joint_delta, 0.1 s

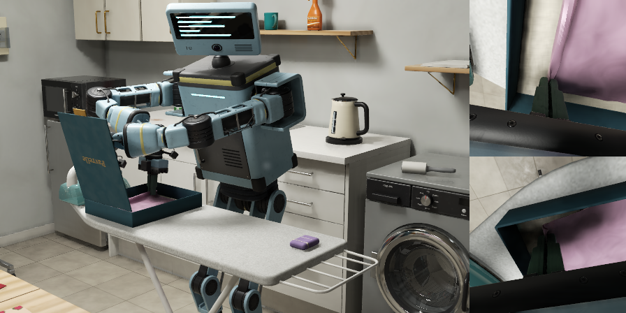R joints 105 26 -110 124 -110 75 -79, 348 -79 909, 12 0 -99, -1 100 0, 2. L joints 93 -9 -89 48 73 -81 59, 560 -71 910, 12 1 -99, -2 100 1, 2. Torso joints 483. Base. Camera 1825 1673 1516, -72 -66 -21, -67 74 -1

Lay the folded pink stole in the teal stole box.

R497508493501491494496518 L496490497488495509500518 B500500500
